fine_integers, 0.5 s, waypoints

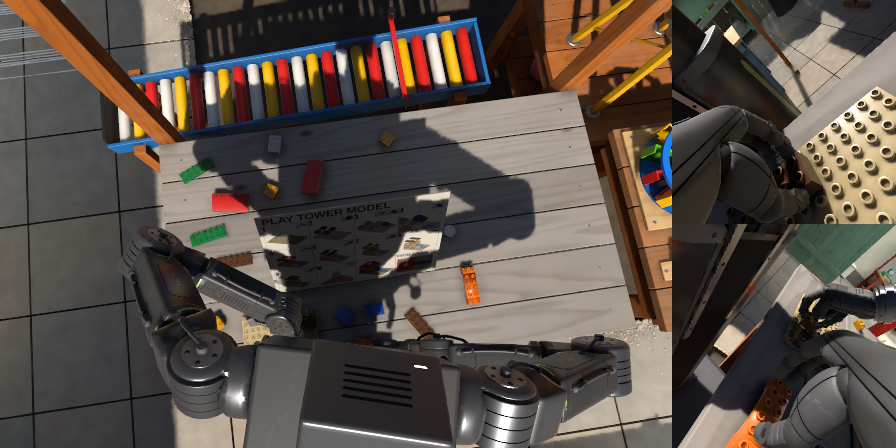R 76 -91 829, -1 1 -100, -18 98 1, 42, tips 13 12 104, 20 67 105, 5 67 105, -9 34 55, -18 33 50. L 58 135 788, -1 3 -100, 97 24 0, 25, tips 13 -20 104, 21 -58 105, 5 -58 104, -8 -35 48, -18 -35 43. Base. Camera 192 45 1933, 17 1 -98, 11 -99 1
7643,-9127,82856,2769,-31230,-138,4231,1268,1185,10438,1986,6663,10535,518,6688,10477,-853,3373,5543,-1765,3302,4994,5788,13506,78787,-19275,-24517,-238,2512,1273,-2022,10436,2094,-5773,10514,546,-5816,10441,-806,-3549,4768,-1832,-3490,4332,0,0,0

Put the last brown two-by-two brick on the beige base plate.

7635,-9093,82868,2769,-31228,-130,4264,1276,1206,10438,1966,6731,10534,514,6689,10475,-859,3376,5483,-1739,3304,5011,5838,13652,77968,-19303,-24447,-195,994,1847,-6343,8032,1711,-3471,9609,416,-3704,9517,-906,-3654,4670,-1832,-3498,4234,-17,-12,0
